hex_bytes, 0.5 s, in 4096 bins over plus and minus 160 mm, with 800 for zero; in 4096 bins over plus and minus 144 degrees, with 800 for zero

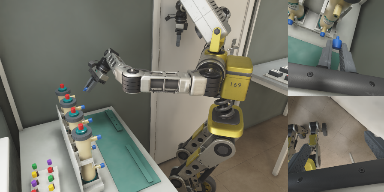R 221 347 1359, 0 100 7, 20 -7 98, 110. L -285 499 989, -60 77 -20, -55 -22 81, 16. Base. Camera 1503, 0 48 88, 100 -1 0

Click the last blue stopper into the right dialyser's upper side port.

80080080080080080000094178D83A8348478A2FFF800800800
